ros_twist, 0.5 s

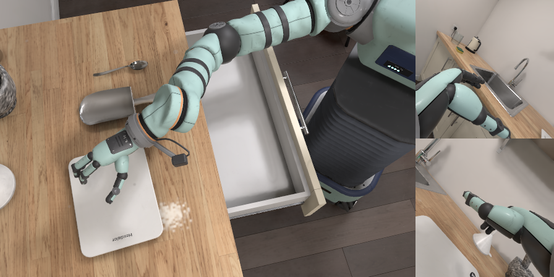R 776 -448 1024, 45 -27 -85, 73 -44 53, 3, tips 79 53 66, 18 68 105, 4 68 105. L 619 148 1087, 43 -89 -15, -90 -44 2, 81, tips 13 10 103, 18 -89 104, 3 -89 105. Camera 837 -162 1694, -33 -21 -92, -54 84 0

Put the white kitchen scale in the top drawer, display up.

right_twist: {linear: {x: 0.089, y: 0.001, z: -0.108}, angular: {x: 0.06, y: 0.08, z: 0.05}}
right_gripper: {position: 0.003}
right_thumb: {thumb_x: 0.000, thumb_y: 0.000, thumb_z: 0.000}
right_index: {index_x: 0.000, index_y: 0.000, index_z: 0.000}
right_middle: {middle_x: 0.000, middle_y: 0.000, middle_z: 0.000}
left_twist: {linear: {x: 0.001, y: 0.000, z: 0.000}, angular: {x: 0.00, y: 0.00, z: 0.00}}
left_gripper: {position: 0.081}
left_thumb: {thumb_x: 0.000, thumb_y: 0.000, thumb_z: 0.000}
left_index: {index_x: 0.000, index_y: 0.000, index_z: 0.000}
left_middle: {middle_x: 0.000, middle_y: 0.000, middle_z: 0.000}
